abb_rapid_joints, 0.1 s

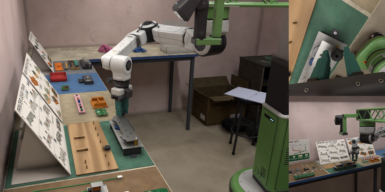R joints 62 92 -108 115 -96 73 97, 700 -44 83, 0 0 -100, -68 -73 0, 33. Torso joints 458. Base. Camera 806 1259 626, -15 -93 -34, -99 15 2
MoveAbsJ [62.0,91.9,-108.1,114.8,-96.0,73.0,96.5], vmax, fine, tool0;
g_MoveTo 32.7;
Set_torso [458.2];
Set_base [0.0,0.0,0.0];

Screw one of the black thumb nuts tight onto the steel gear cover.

MoveAbsJ [61.5,93.1,-109.1,114.8,-95.4,71.6,68.3], vmax, fine, tool0;
Set_base [0.1,0.0,0.0];
